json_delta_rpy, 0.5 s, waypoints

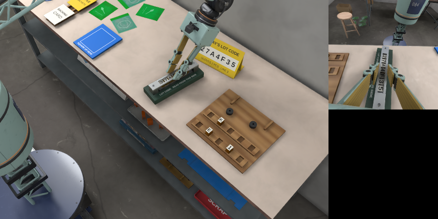R 710 -305 905, -57 8 -82, 13 99 0, 33. Base. Camera 67 -990 1986, 37 44 -82, 74 -67 -3

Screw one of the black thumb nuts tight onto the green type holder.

{"arm": {"position": {"x": -0.2, "y": -0.1, "z": 0.0}, "rotation": {"roll": 0.1, "pitch": -0.4, "yaw": 0.1}, "grip": 0.25}, "base": {"forward": 0.0, "left": -0.3, "turn_left": 0.0}}
